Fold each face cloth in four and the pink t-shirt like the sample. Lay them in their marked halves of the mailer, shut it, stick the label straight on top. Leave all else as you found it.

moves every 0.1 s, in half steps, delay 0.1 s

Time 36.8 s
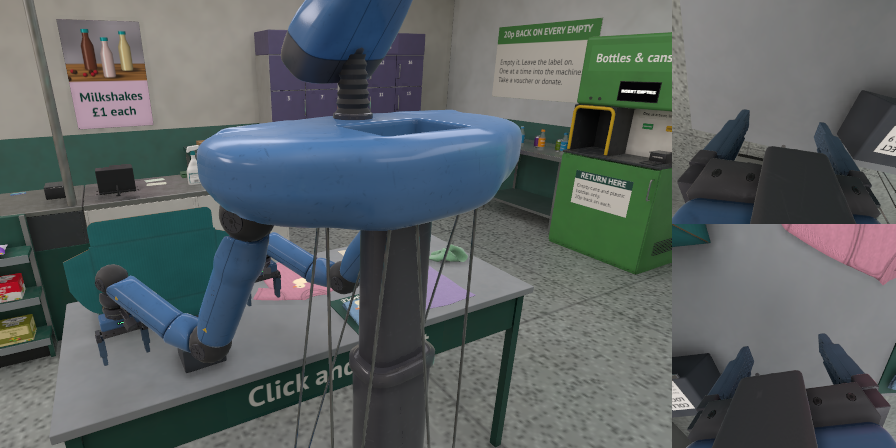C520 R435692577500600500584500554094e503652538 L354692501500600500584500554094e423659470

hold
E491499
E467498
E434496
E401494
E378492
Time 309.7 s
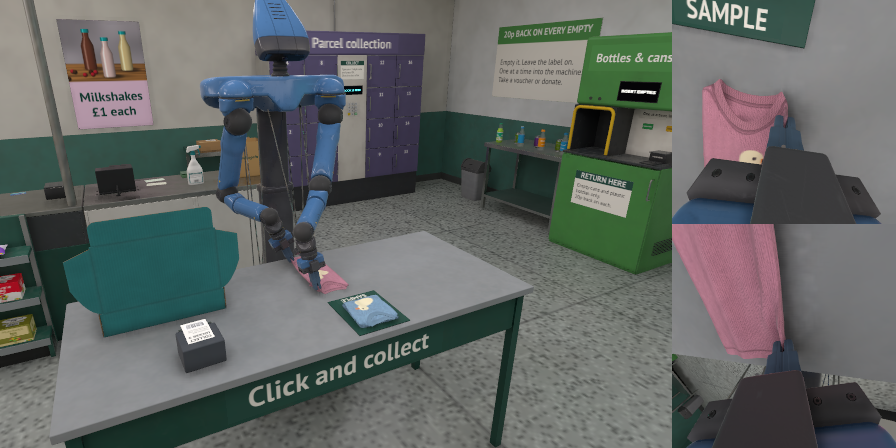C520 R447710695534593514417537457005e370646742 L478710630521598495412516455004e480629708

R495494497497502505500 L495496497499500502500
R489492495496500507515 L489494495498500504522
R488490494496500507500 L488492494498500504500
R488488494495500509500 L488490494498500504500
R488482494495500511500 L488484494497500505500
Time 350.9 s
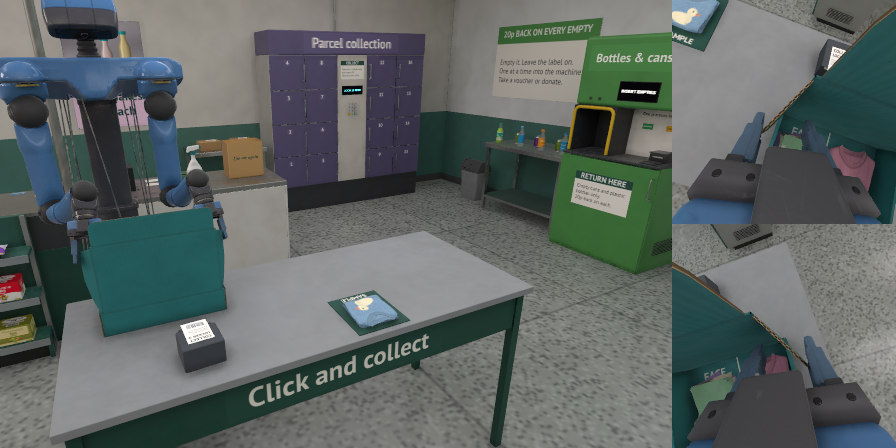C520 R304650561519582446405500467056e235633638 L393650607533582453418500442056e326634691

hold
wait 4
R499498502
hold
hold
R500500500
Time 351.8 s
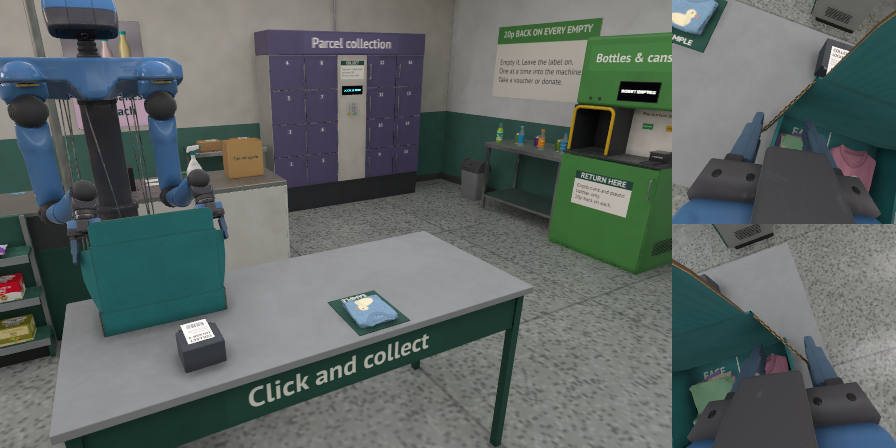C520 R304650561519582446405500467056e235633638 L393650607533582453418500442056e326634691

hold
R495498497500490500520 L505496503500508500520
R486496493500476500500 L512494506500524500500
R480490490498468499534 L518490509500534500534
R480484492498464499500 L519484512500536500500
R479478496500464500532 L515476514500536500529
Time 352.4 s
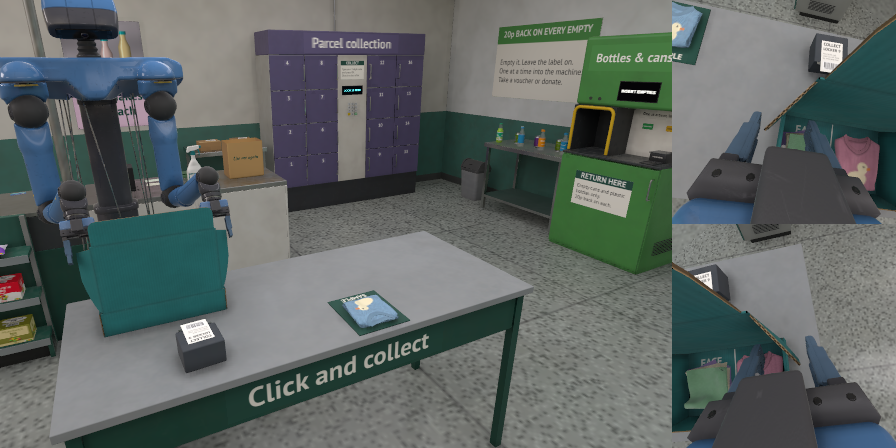C520 R301648560529582450413500450067e232634640 L396648609524582448409500459070e328634689

R478468500502464501500 L513468518500536500500
R478462504500468500500 L510464521500532500500
R478462507500476500500 L506462523500524500500
R483472507499484502500 L504470518500514500500
R491486504 L503486508503506499500
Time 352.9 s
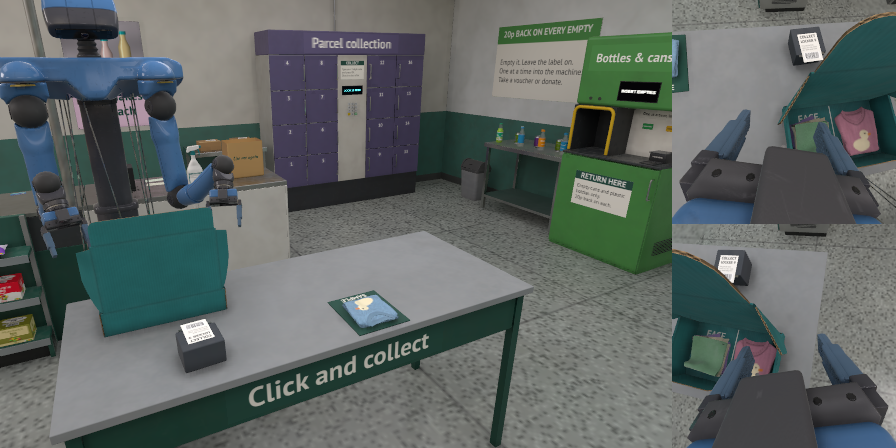C520 R295639561542582461432500427092e232634640 L399639614508582443401500487091e337633684

hold
L500500500500500500500
hold
hold
R501490503495496504497
R502478505489490508492
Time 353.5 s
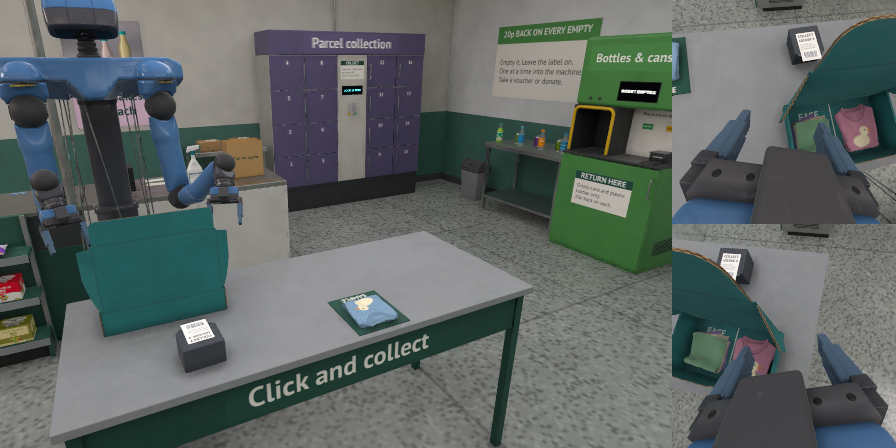C520 R294637561541582460433498426092e232634639 L399638615507582443401500488091e337633684

R507470508484486510500
R509464509480484512493
R510464512479482514500
R514464512479482514495
R516466513479482514500
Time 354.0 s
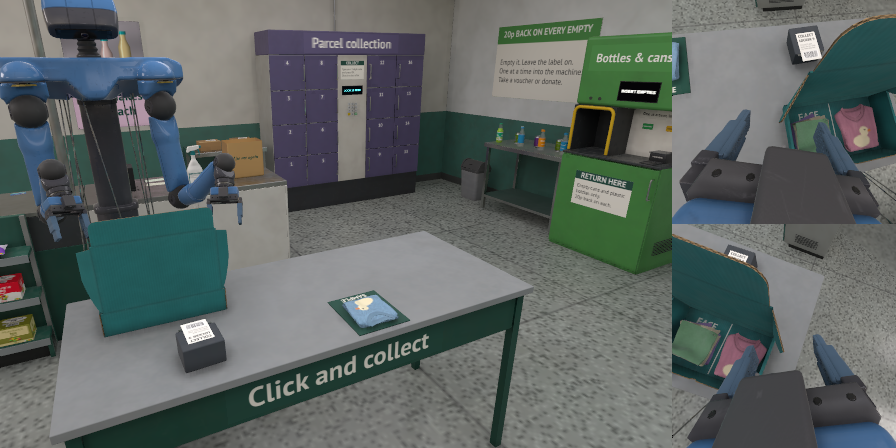C520 R297628564539579452447476418074e234633638 L399638615507582443401500488091e337633684

R516470513481482515495
R519472512479482514500
R522474514479482514496
R521476515481482515500
R523478516483482516496
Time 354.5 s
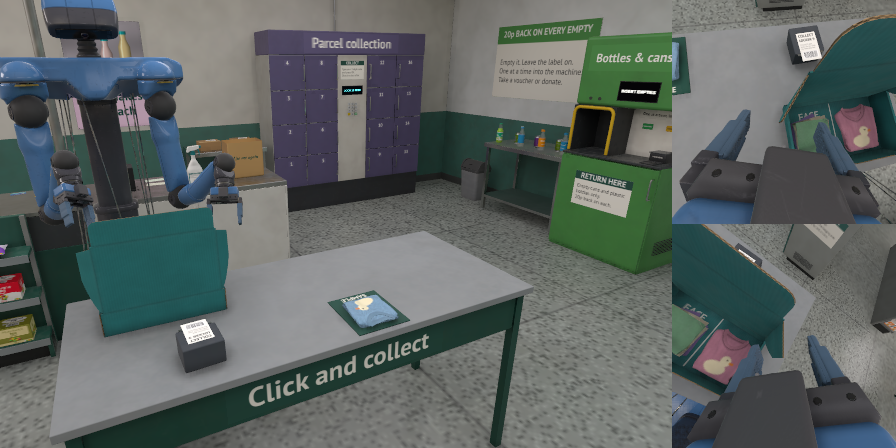C520 R302621567537574444464456418065e236633637 L399638615507582443401500488091e337633684

R528480515484482519500
R532482512485480519497
R537484512487480520500
R542484510487480520497
R547484509485480519500
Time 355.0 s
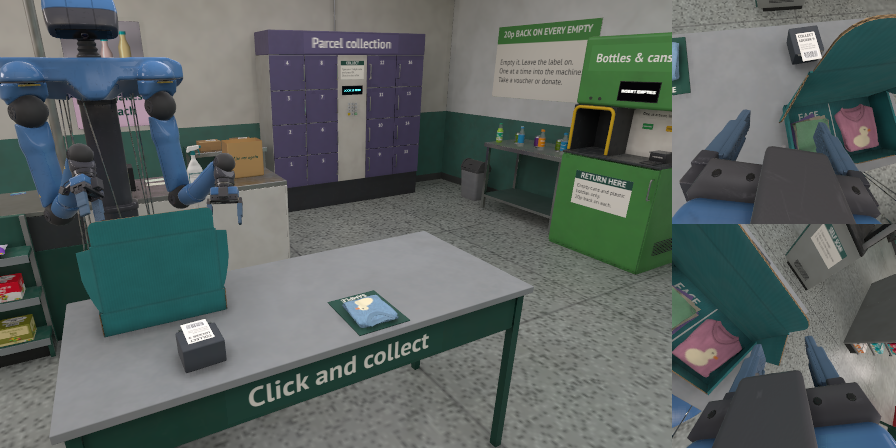C520 R312615571534572440492439421055e245632633 L399638615507582443401500488091e337633684

R550486508485482519497
R553488507487482520500
R554488508488480519497
R559490508486480518500
R560492506486480518500
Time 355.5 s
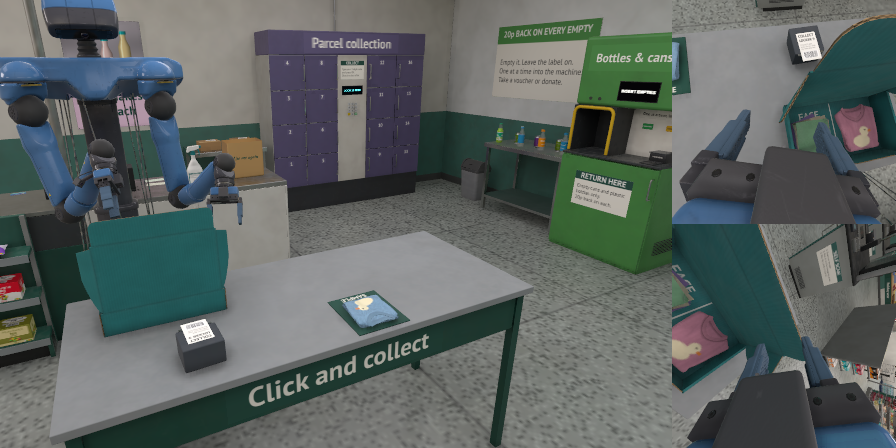C520 R327612573532570437518430431049e257629631 L399638615507582443401500488091e337633684

R548494502490484515500
R533496501493490510500
R517498502497496505500
R504498502499498502500
hold
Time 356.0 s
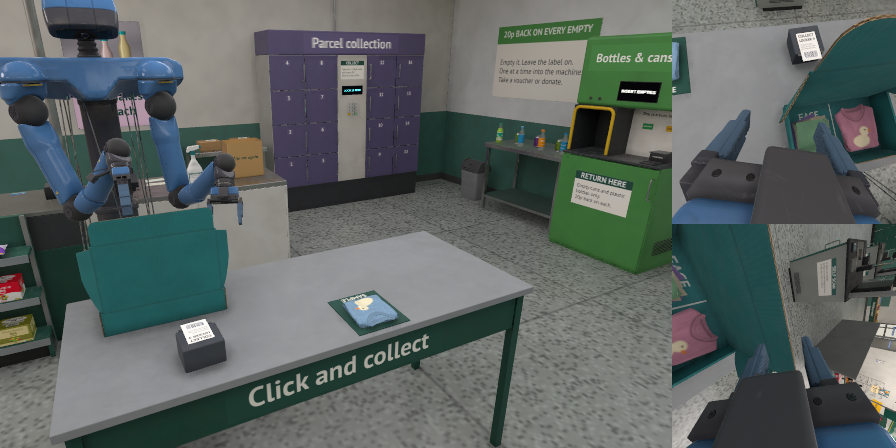C520 R335611574531570435530428437049e263627630 L399638615507582443401500488091e337633684

hold
hold
L500500500
R504508493502500501497
R510520480505500503500
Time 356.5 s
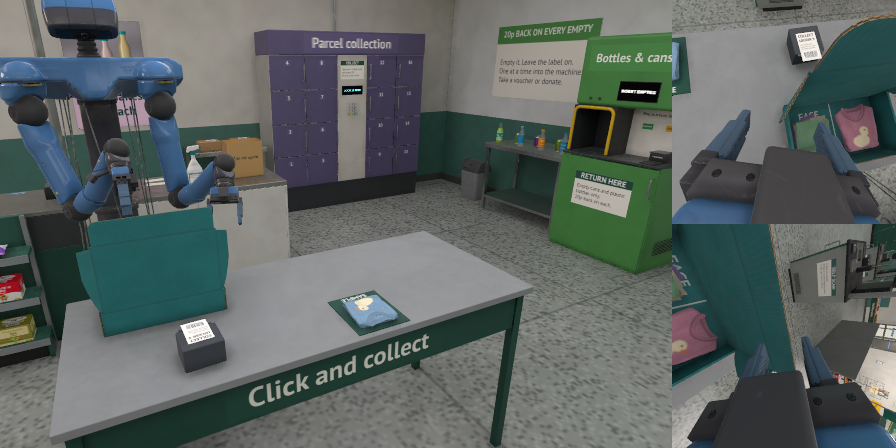C520 R335612573531570436531429437049e263627630 L399638615507582443401500488091e337633684

R513530471507500504500
R515536467508500502500
R515536472508500502492
R511532479509500505500
R504524493505500503490
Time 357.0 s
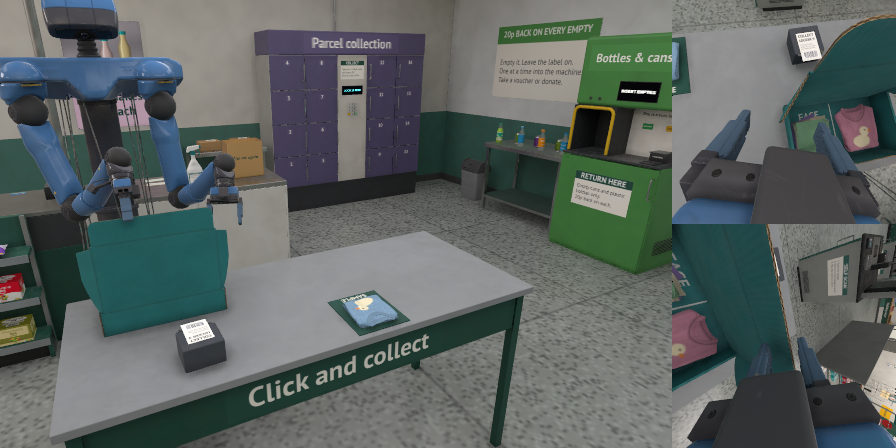C520 R339621566529575441533434432038e264626627 L399638615507582443401500488091e337633684

R496514507500500500500
R492514516496500498490
R490518520491500495500
R490524520487500495490
R492530516487500495500
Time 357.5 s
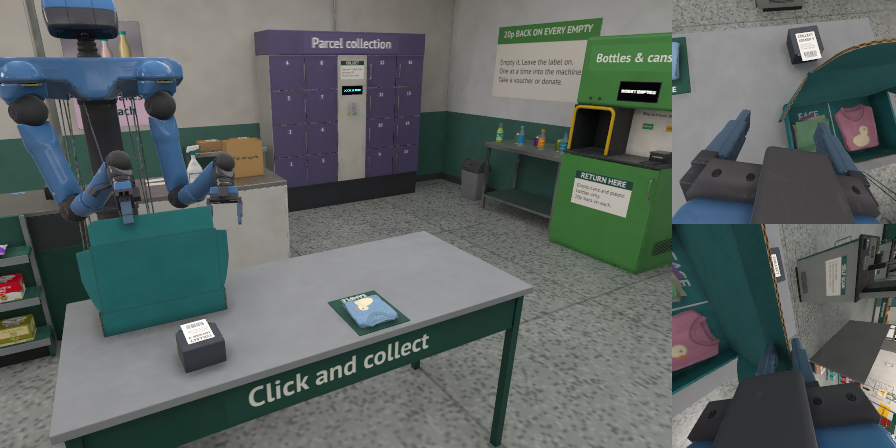C520 R337623570531571437531430436016e259628630 L399638615507582443401500488091e337633684

R494528512484500492492
R494528512482500491500
R495520511476500490500
R495518509471500487500
R495516506467500485500
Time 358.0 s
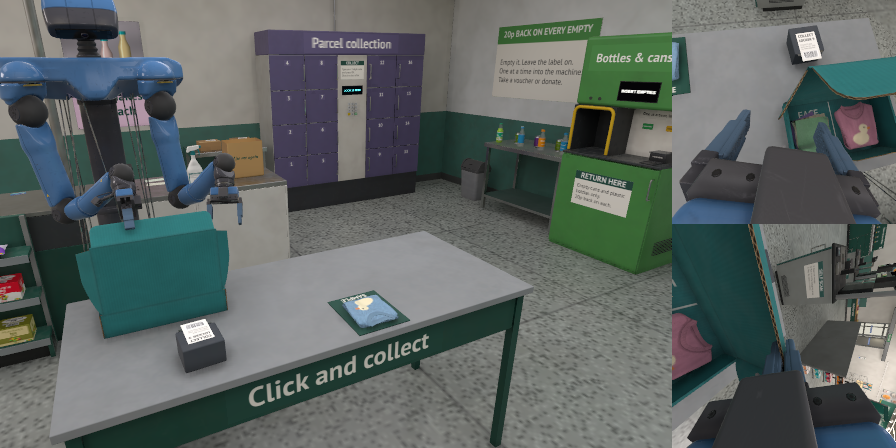C520 R335628573537554424523416451008e245632637 L399638615507582443401500488091e337633684

R495516504465500484500
R497516501465500484500
R497514501468500483500
R497514501468500483500
R497514501465500484500
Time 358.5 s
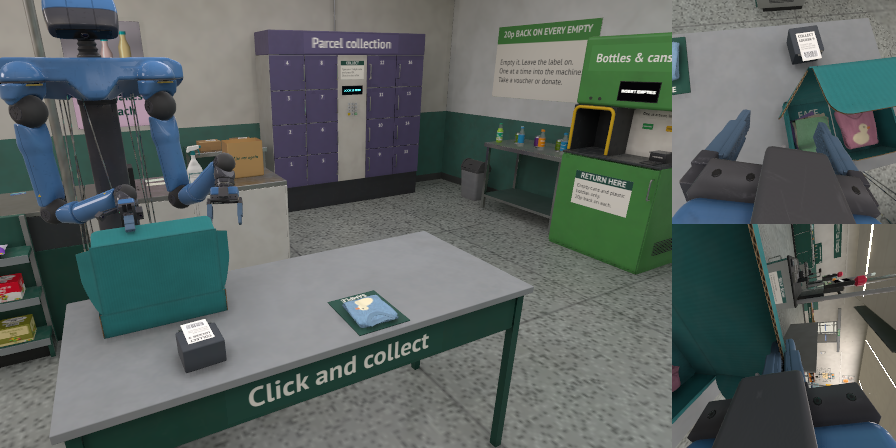C520 R334631575542522412509402480008e233634641 L399638615507582443401500488091e337633684

R499514502465500484500
R499514502467500485500
R500514500467500485500
R500514500465500484500
R500512500465498484500
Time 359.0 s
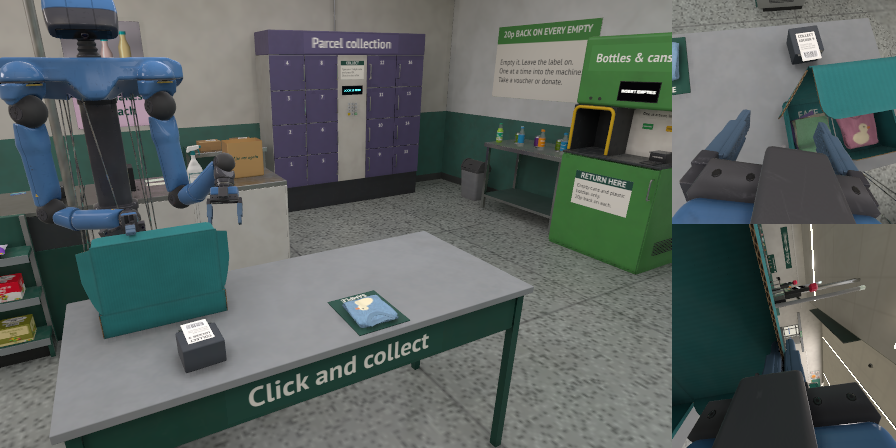C520 R334634575542487410494401512008e231634641 L399638615507582443401500488091e337633684

R499512497467498485500
R499510497468500484500
R501510498466500483500
R503510499467500485500
R504508497469500486500
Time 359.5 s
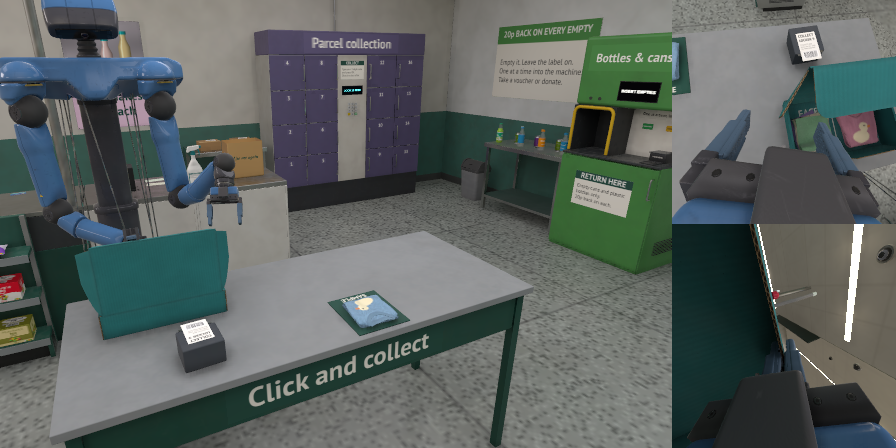C520 R334637575539454420480411541008e240633639 L399638615507582443401500488091e337633684

R502506496471500487500
R502506496471500487500
R502506496472500485500
R504504497475500487500
R504502497480502492500
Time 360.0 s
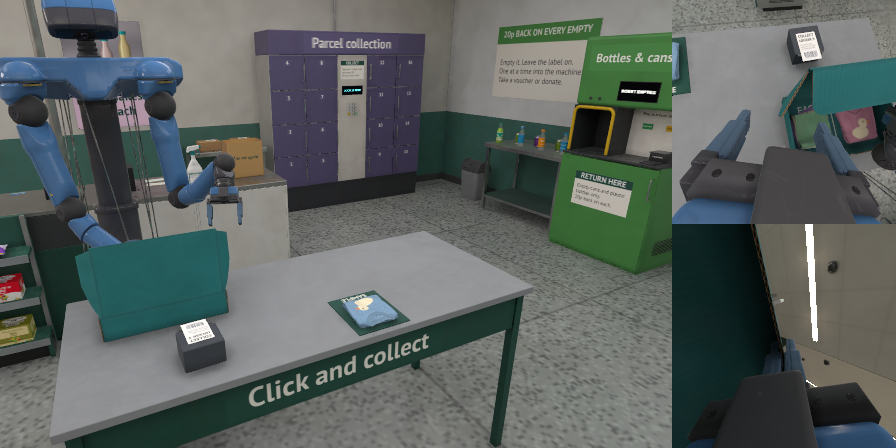C520 R335640574532431435469427562008e258629632 L399638615507582443401500488091e337633684

R501500498484502492500
R498498499488502494500
hold
hold
hold
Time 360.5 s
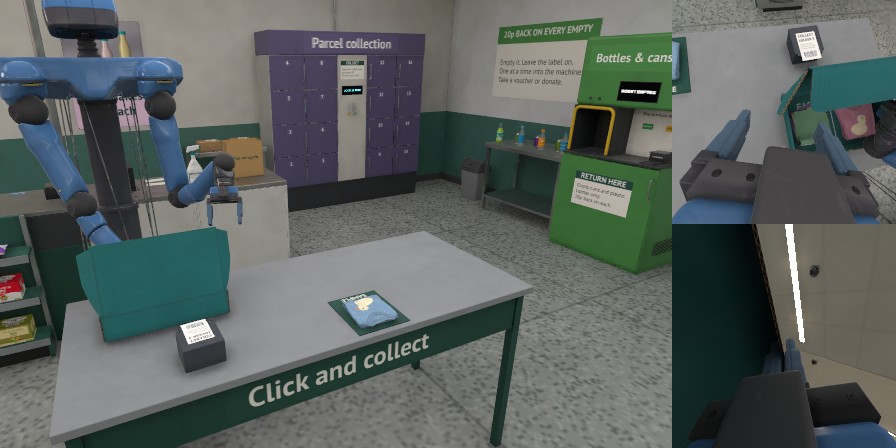C520 R335639574529425441467434567009e269624627 L399638615507582443401500488091e337633684

hold
hold
hold
hold
R499502502507500504500
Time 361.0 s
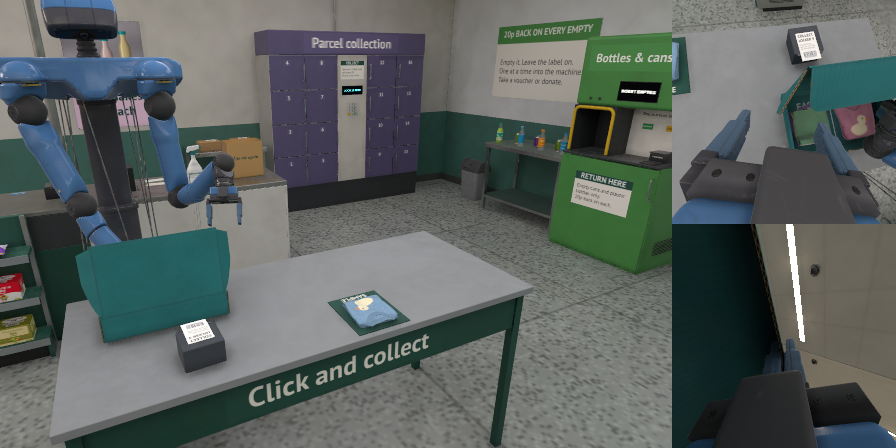C520 R335639573529425440467434567008e269624627 L399638615507582443401500488091e337633684

R497500505516500508500
R496496507520500510500
R496490507525498513500
R496490507527498514500
R496492507521498511500
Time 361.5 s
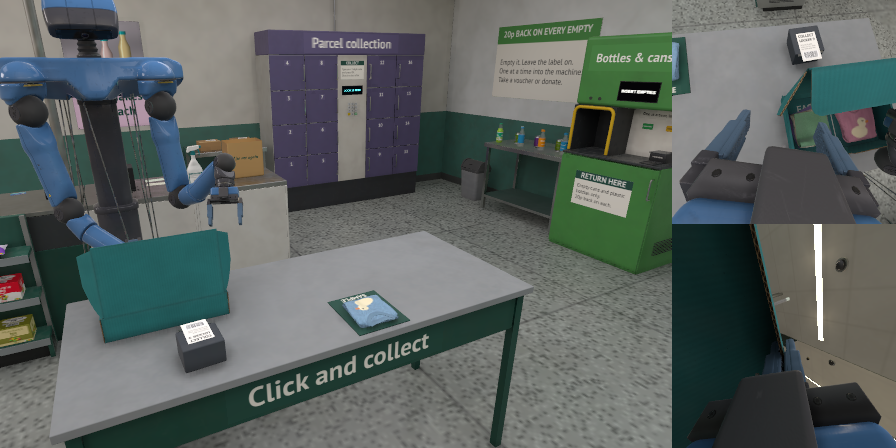C520 R335639575536444426475417550008e247632637 L399638615507582443401500488091e338633684

R498494504516498508500
R500496500516500508500
R501496498516500508500
R500496500514500507500
R500496500514500507500
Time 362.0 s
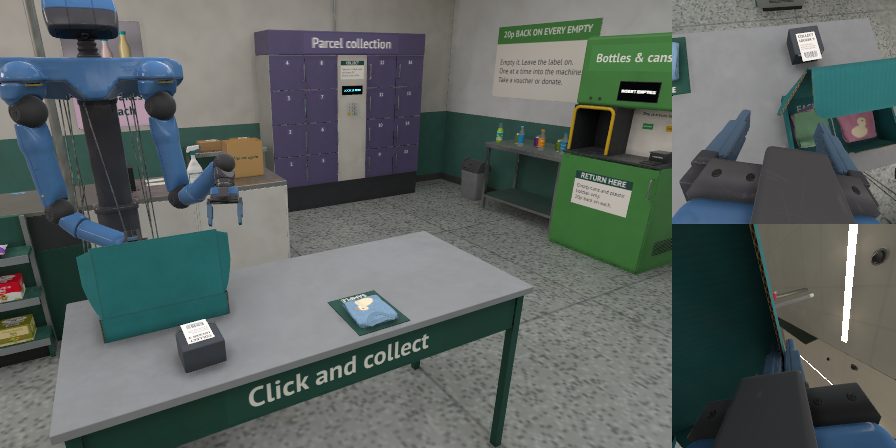C520 R335637575540459418482409537008e239633639 L399638615507582443401500488091e337633684

R500494500516498508500
R500494500516500508505
R499492497518500509500
R500490496518500509500
R502490496518500509500
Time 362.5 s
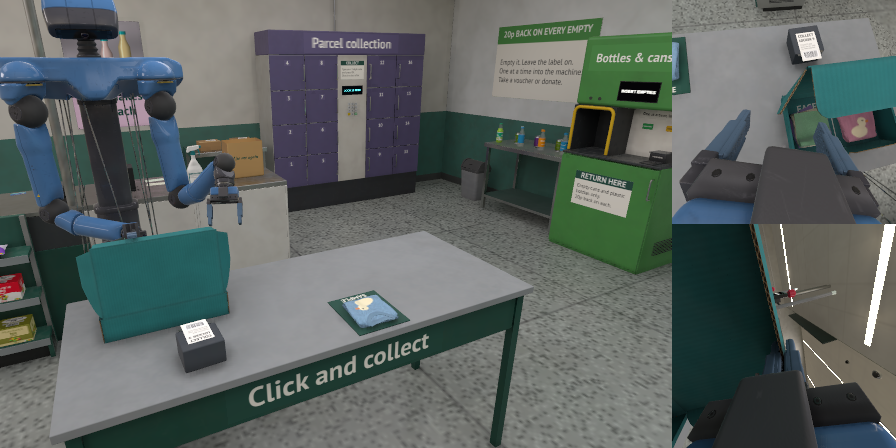C520 R335635574543478412491402520013e232634641 L399638615507582443401500488091e337633684

R502490496518500509509
R501490498518500509500
R501488498518500509500
R501488498519500507500
R498486499520500508512
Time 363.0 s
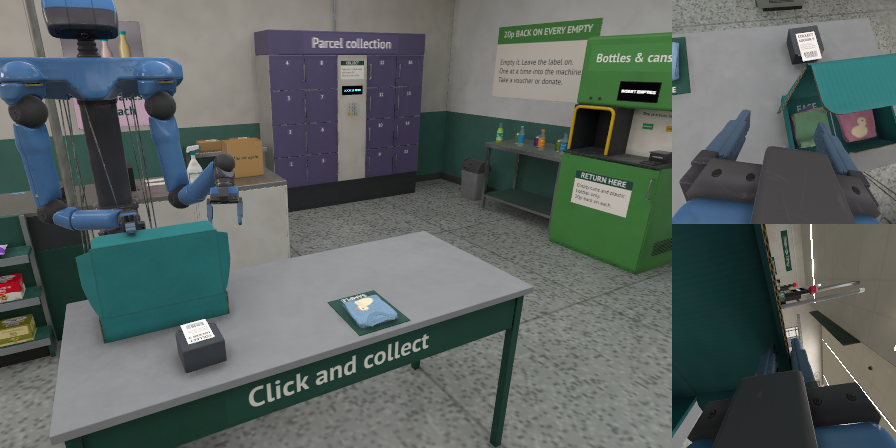C520 R335632574544498410499400502022e231634641 L399638615507582443401500488091e337633684

R495482506525500513500
R490478520527500514504
R485478537523500512500
R480482544520500510500
R478482543516500508500
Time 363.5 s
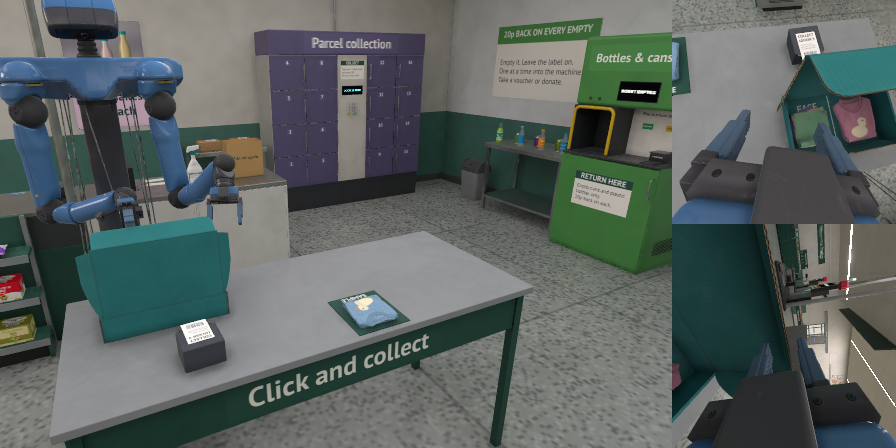C520 R332627581543522413510403480038e230634641 L399638615507582443401500488091e337633684

R484486532511500505500
R493494514
hold
hold
hold
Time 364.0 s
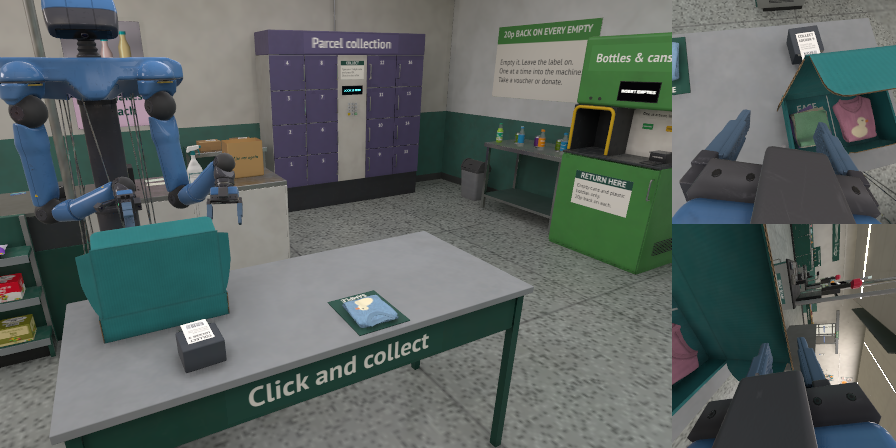C520 R330625585543528414512404475038e229634641 L399638615507582443401500488091e337633684

R482498495503496499504 L504500502498498508500
R463500490505490498510 L508500502496496516500
R447502481506486497500 L512498502497494523500
R438502477506482496516 L512496502494492529500
R439502475506480496500 L512498499493492530500
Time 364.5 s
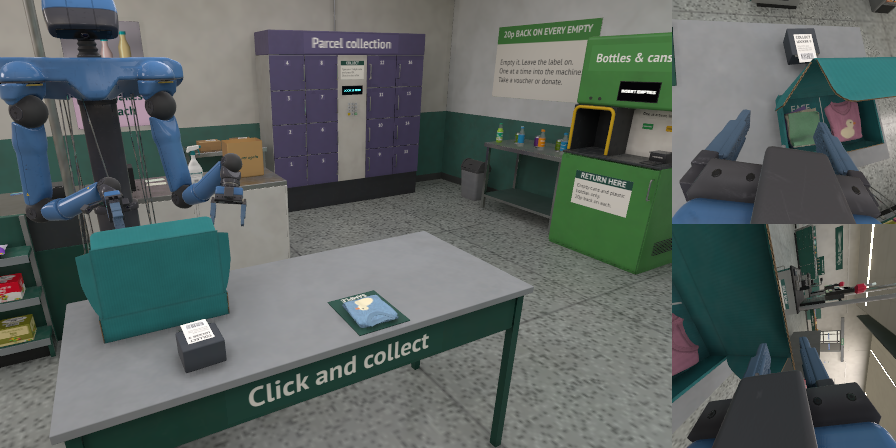C520 R319626581552531420514405472054e214632645 L401638615496580440403483483091e343632682

R443502475509480496506 L511500497496494529500
R448502473509480496500 L512498495496494529500
R451504473508482497504 L512498495494492529500
R457506471508482497500 L510498494494492529500
R463506472506482497500 L507498490496494525500
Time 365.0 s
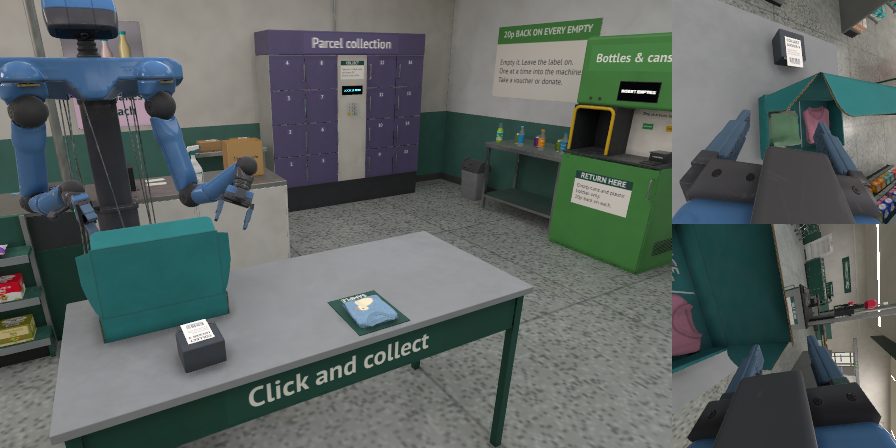C520 R306627574565535433516407468064e206628658 L404638614480574436412458479091e350630680

R465506468506482497504 L505498489494494524497
R463508463509480496500 L505498489494494524500
R463510458509480496505 L506498488496494525496
R465512455509478496500 L507498486495492527500
R469514455509478496504 L506498483496492529500
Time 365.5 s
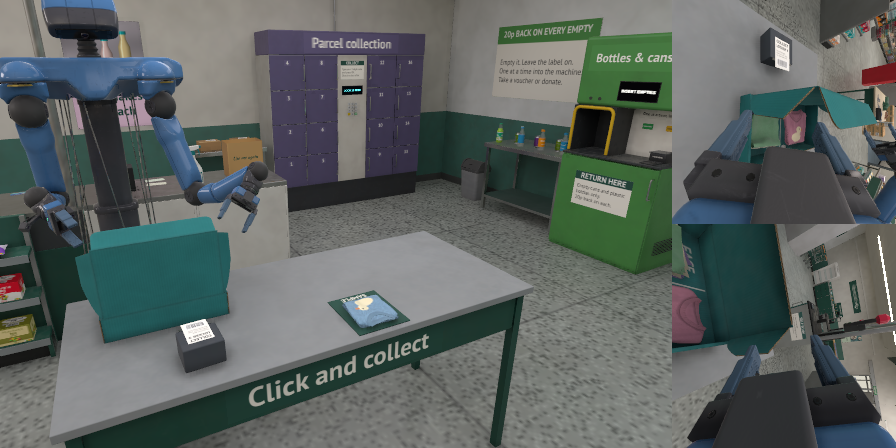C520 R296629564578536448519409464073e219629666 L406637611467565431426437477087e356628679

R476514456509478496500 L505498482498492530500
R484516460509476496503 L502498479498492530500
R496516469509476496500 L499498475498494530500
R509516473511478497500 L499498472498494530500
R524516472510478498500 L496500469498492530500
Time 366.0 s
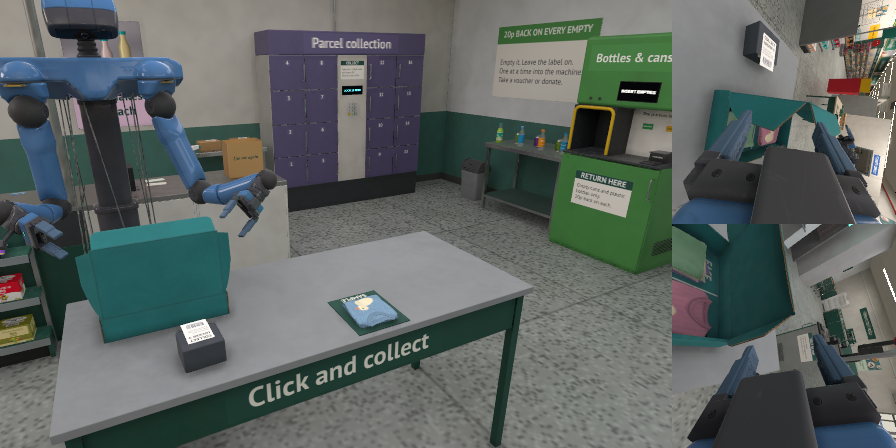C520 R292634553589536473523411460080e230633645 L406637604453550427452416474087e362625676

R535518466508478497503 L495502466501492530500
R547520461509478496500 L493500465501494530500
R552520460509480496500 L493500465499494529500
R544516467508484497500 L494502472498494521500
R530510482504490500500 L497500480500496513500
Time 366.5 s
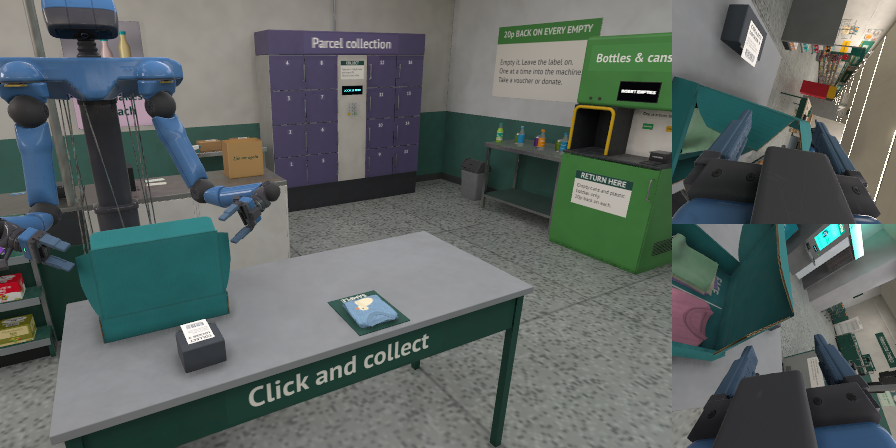C520 R304639543594534494529414458083e234632624 L405638595447536423478407472087e364624673

R514502494 L497498492499498506500
R504498502500500500500 L499498502
hold
R497500501
hold
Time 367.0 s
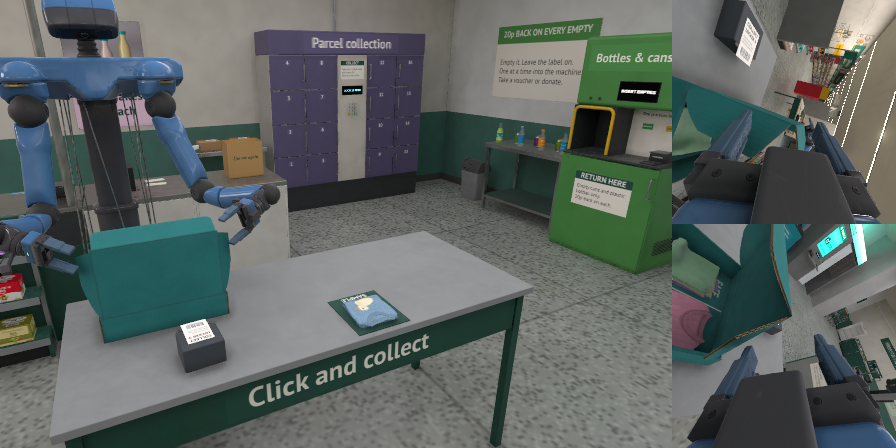C520 R306639542594534496529414458083e235631622 L405637594446534423480406472087e364623673

hold
R499502497
hold
hold
R504500509 L489500503
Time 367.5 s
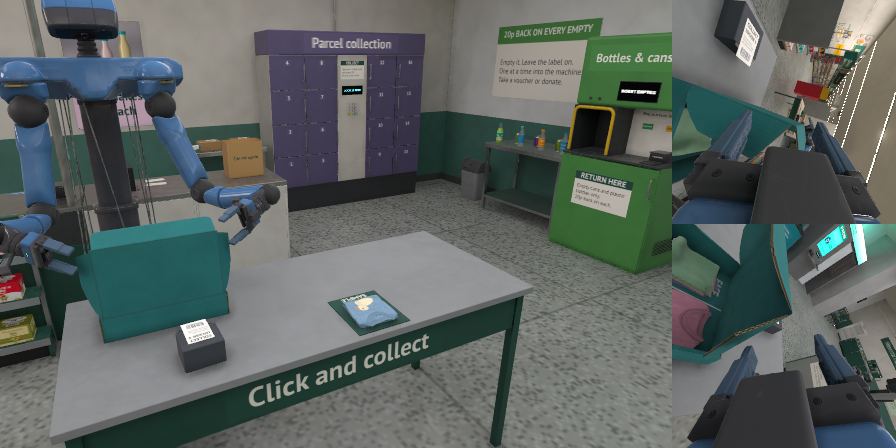C520 R306640541594534495529414458083e235631622 L405638593446534423480406472087e364624673

R509500518 L478500504
R509502522 L475500505
R507502522 L478500507
R505502525 L478502511
R503504529 L477506515
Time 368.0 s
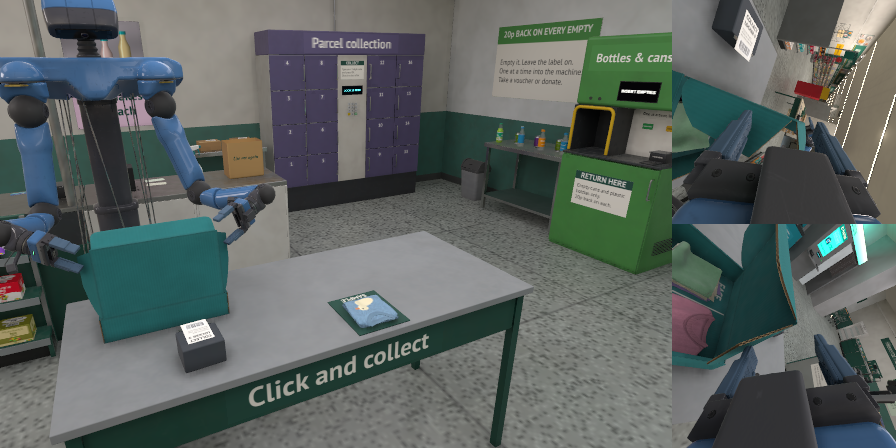C520 R308640547594534495529414458083e234632627 L399638595446534423480406472088e359626675

R501508532 L475508518
R500510534 L472510519500500500497
R500512536 L471512521
R500512536 L470514523
R500516536 L470516523
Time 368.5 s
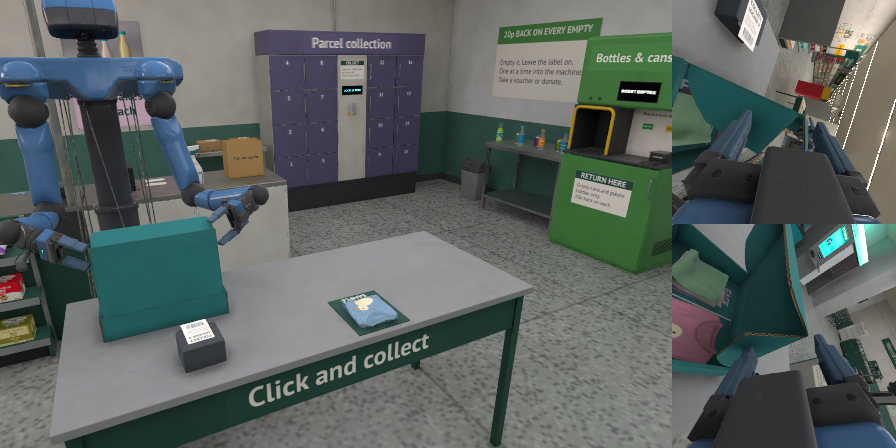C520 R308643556594535495529414458083e232633636 L392641601447534423480406472085e351630680

R498518535 L473520522501502503497
R496522534 L476524526
R493526535 L478530529500500500500
R492528534 L483532529
R491530531 L484534528502500501497
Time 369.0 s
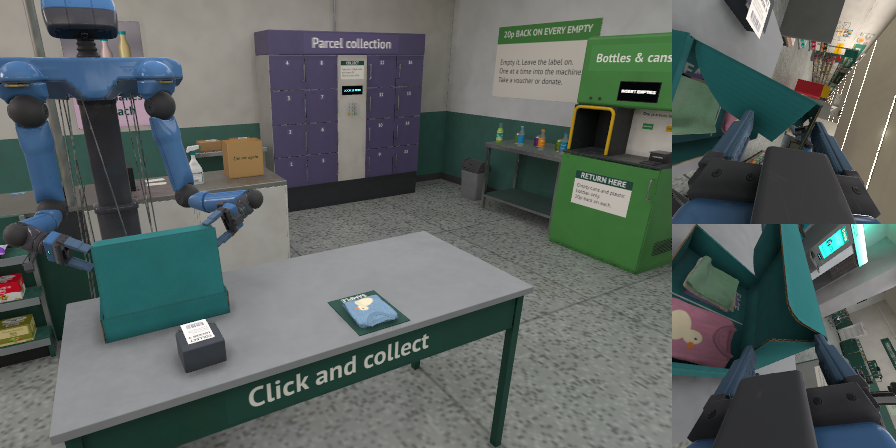C520 R305648565594533495528414458083e230633644 L386646608447533422480406473083e345631683

R494530524 L488534519
R500528513 L495532511
R505522503
hold
L504510493
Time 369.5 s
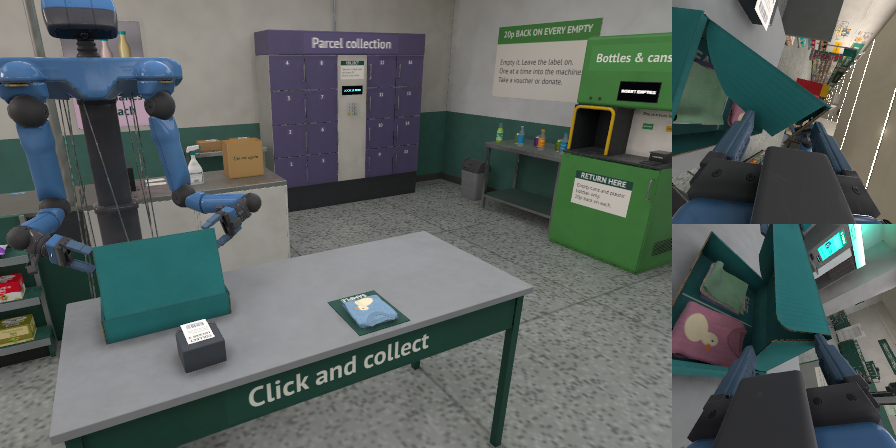C520 R303653570594532495528413458084e229633650 L383651613446533422481405474081e341632686

hold
hold
L502506496503500499500
hold
hold
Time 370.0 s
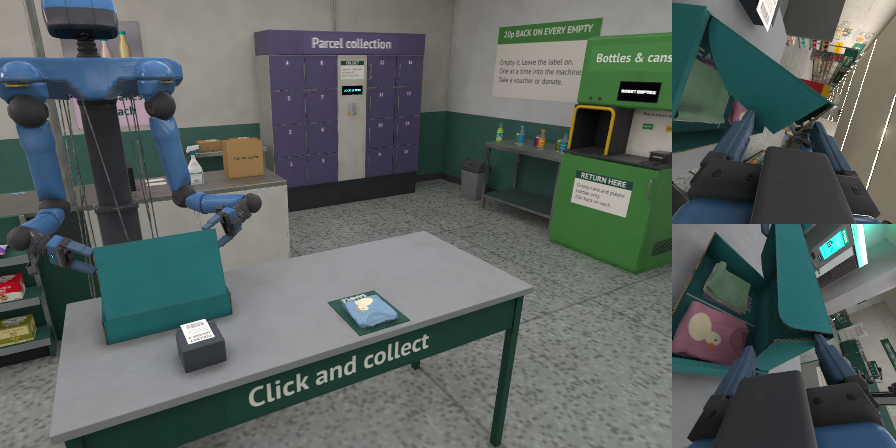C520 R304653569594533495528414458083e229633650 L384651613446533423480406473080e341632686

R497492494500498504500 L510492498504498500500
R486480488499498506500 L521478502507498499503
R476470481498498508500 L534468504507498499500
R471466478499498511504 L544464507509496500506
R467464467497498514500 L554466512512494499500
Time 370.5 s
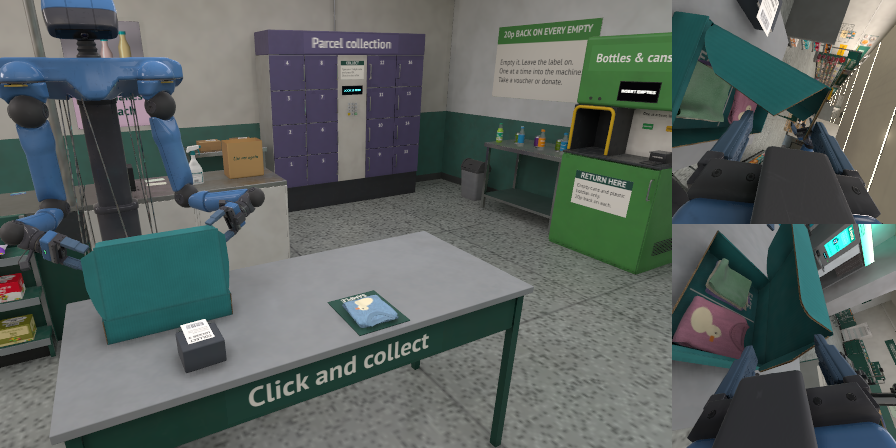C520 R299647566592539496534415459083e230633646 L390645613448537423481407468086e346631684

R468468461495498518505 L561472513517492498500
R481476459494496520500 L560482506519492498500
R498486461494496520500 L553490494519492498500
R516494456495496522500 L543498473521490498500
R527498451494496524500 L535502455524488497500
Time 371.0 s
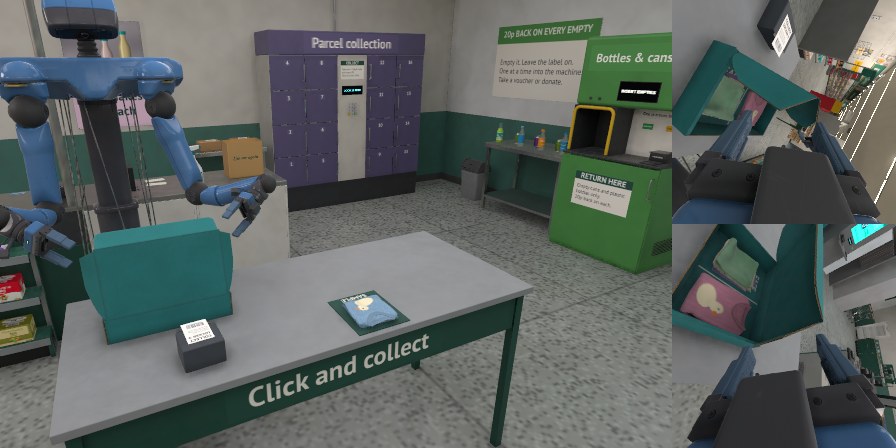C520 R295642556584553496549421464088e232633635 L404640614454550427482414453086e356628682

R533502454495496522500 L527504448524490497500
R535504462495498518500 L519506447521490498500
R541506472495498513500 L503508445517492498500
R548506482497498510500 L490508445513494497500
R542504492498498508500 L484508458510494498500
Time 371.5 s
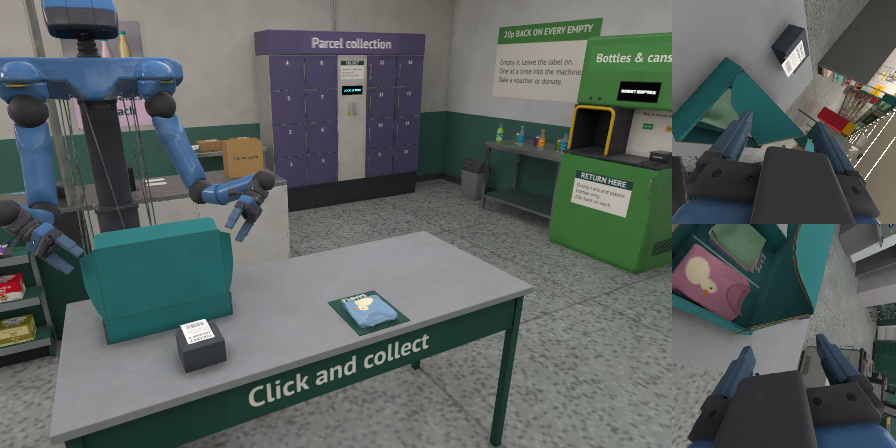C520 R307643545573568497564429469088e239630618 L408643598461565435485426434086e362624672

R530504499499500506500 L485506472505496498500
R515502501 L491502486
L497500496500500500500
hold
hold
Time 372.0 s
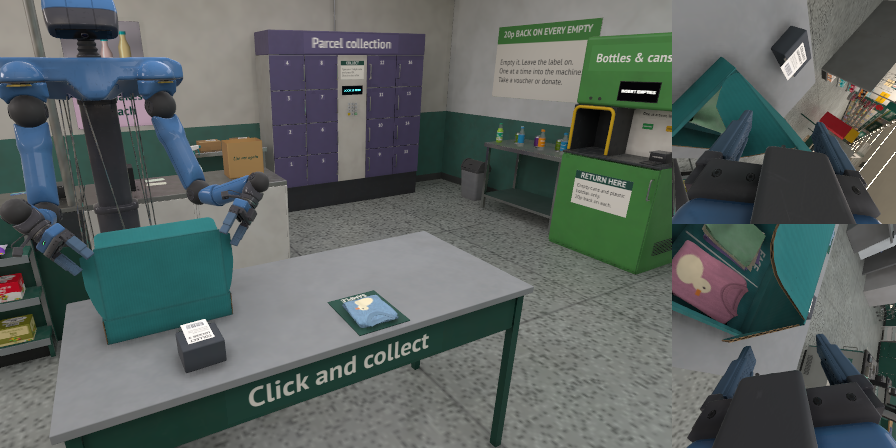C520 R311644545571570496566431469088e241630617 L406643594463567436486428432086e361624670

hold
hold
R499500502
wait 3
R509496505 L494498495
R517496506 L489496490
R515498510 L485498494
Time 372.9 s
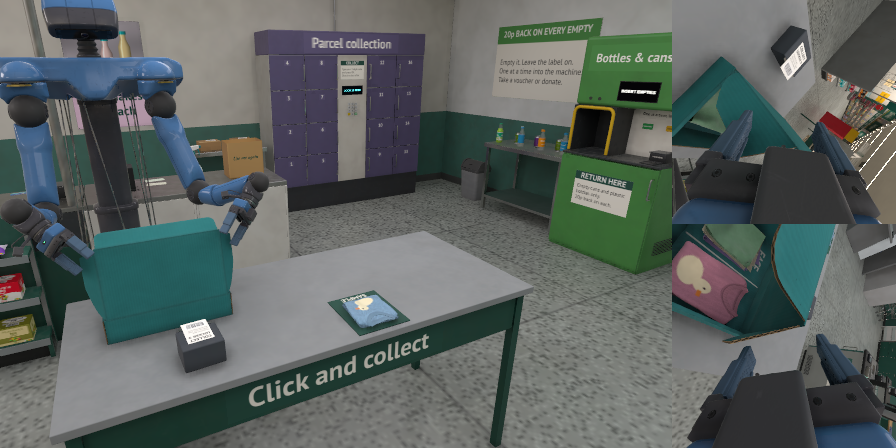C520 R312643546571570496566431469088e241630617 L405643593463567436486428432086e361624670

R511500514 L482500500
R508500520 L480500503
R508500520500500500497 L479502505
R511502519 L479502502
R513504518500500500494 L478502500500500500496
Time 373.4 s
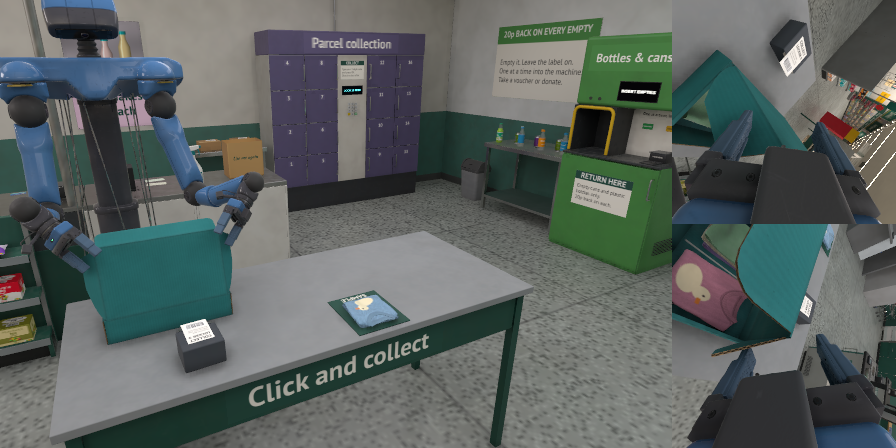C520 R315644550571570496566431469088e241630620 L400643593463567436486428432086e357626672

R514504516 L479502498
R513502514500500500497 L481504497500500500493
R512502511 L484504496
R512502508 L485502494
R511502505
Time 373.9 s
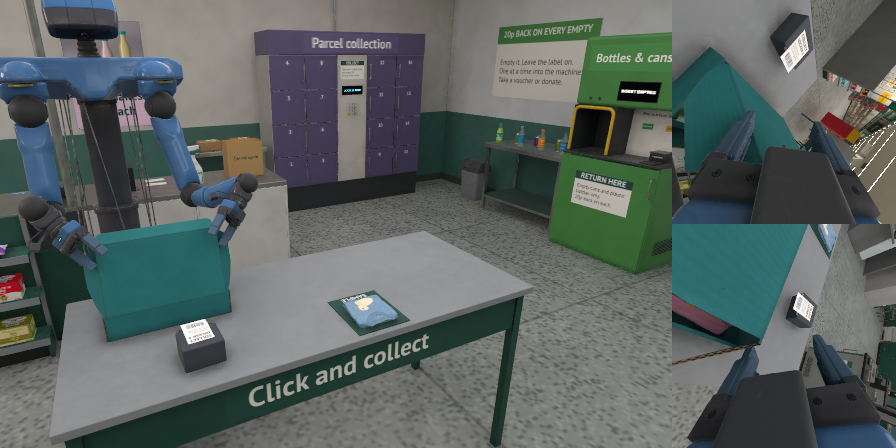C520 R318644553571571496567432470079e241631622 L396644592464568436485428432080e354627672

hold
hold
hold
hold
R485500490500502496500 L516502504498500504500
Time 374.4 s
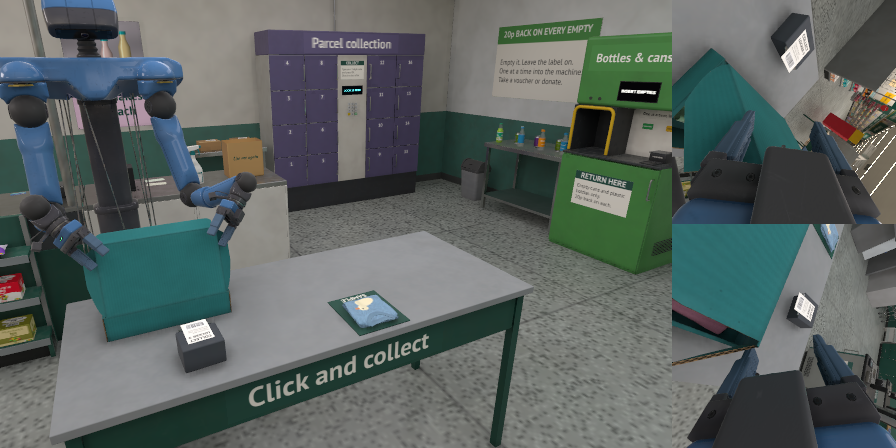C520 R318645553570572496568432471079e242631621 L396644592464569437484429432080e354627672

R460500477496500498500 L543504513497500501497
R440500469492500503500 L561502525499500493500
R433498472490500506496 L565498536498502486495
R433494481483498511500 L557492543498502477500
R437488492476494517492 L544488550499504470500
